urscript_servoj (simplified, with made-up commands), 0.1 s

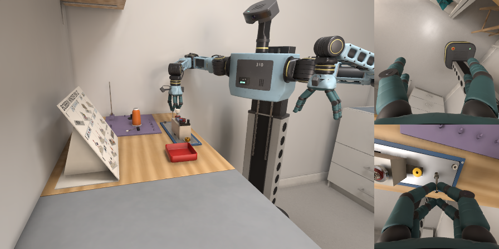R joints 74 105 -80 136 -92 83 -41, 304 -371 107, 0 0 -100, -28 -96 0, 0, tips 18 -8 130, 19 8 131, -19 5 130, -19 -6 130. L joints 100 103 -78 138 -75 106 -54, 285 359 220, 0 0 -100, 0 -100 0, 112, tips 19 66 131, 19 -66 131, -19 -66 131, -19 66 131. Torso joints 680. Base. Camera 1187 594 406, -68 -67 -29, -70 71 2
right: servoj([1.2864, 1.8240, -1.3931, 2.3821, -1.5981, 1.4485, -0.7226])
right: rq_move(255)
right: set_thumb([0.018, -0.008, 0.130])
right: set_index([0.019, 0.008, 0.131])
right: set_middle([-0.019, 0.005, 0.130])
right: set_ring([-0.019, -0.006, 0.130])
left: servoj([1.7522, 1.8000, -1.3662, 2.4013, -1.3106, 1.8566, -0.9355])
left: rq_move(0)
left: set_thumb([0.019, 0.066, 0.131])
left: set_index([0.019, -0.066, 0.131])
left: set_middle([-0.019, -0.066, 0.131])
left: set_ring([-0.019, 0.066, 0.131])
set_torso([0.680])
set_base([0.000, 0.000, 0.0000])

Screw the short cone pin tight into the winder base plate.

right: servoj([1.2693, 1.7724, -1.3682, 2.3790, -1.6016, 1.4640, 0.0062])
right: set_thumb([0.018, 0.001, 0.126])
right: set_index([0.019, -0.008, 0.123])
right: set_middle([-0.019, -0.009, 0.123])
right: set_ring([-0.019, 0.008, 0.123])
left: servoj([1.7519, 1.8019, -1.3668, 2.4018, -1.3112, 1.8558, -0.9370])
set_base([0.000, 0.000, -0.0001])
